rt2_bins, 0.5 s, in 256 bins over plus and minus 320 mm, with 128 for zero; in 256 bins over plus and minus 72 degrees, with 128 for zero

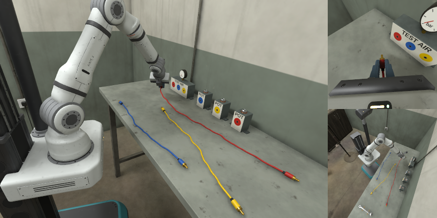R 531 434 70, 29 59 -76, 91 -40 3, 14. Base. Camera 242 -630 494, 25 85 -47, 97 -26 5

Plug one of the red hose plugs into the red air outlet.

0 135 141 127 134 124 77 255 128 128 128
